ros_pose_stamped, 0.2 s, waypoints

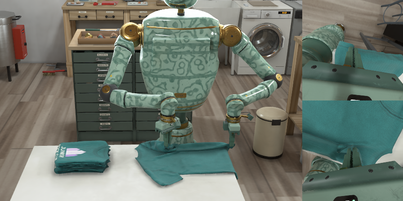R 345 -71 848, -1 0 -100, 65 -76 -1, 4. L 282 243 813, 0 1 -100, 100 -2 0, 3. Base. Camera 2121 -178 1803, -92 2 -38, 2 100 1
right_pose: {position: {x: 0.3455, y: -0.0708, z: 0.8481}, orientation: {x: -0.938, y: -0.348, z: 0.002, w: 0.003}}
right_gripper: {position: 0.0038}
left_pose: {position: {x: 0.2815, y: 0.2428, z: 0.8130}, orientation: {x: -0.715, y: -0.699, z: -0.003, w: 0.005}}
left_gripper: {position: 0.0026}
base: {forward: 0.0000, left: 0.0000, turn_left: 0.000}

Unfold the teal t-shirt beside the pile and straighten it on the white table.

right_pose: {position: {x: 0.3387, y: -0.0727, z: 0.8697}, orientation: {x: -0.923, y: -0.384, z: 0.002, w: 0.002}}
right_gripper: {position: 0.0009}
left_pose: {position: {x: 0.2815, y: 0.2428, z: 0.8130}, orientation: {x: -0.715, y: -0.699, z: -0.002, w: 0.005}}
left_gripper: {position: 0.0000}
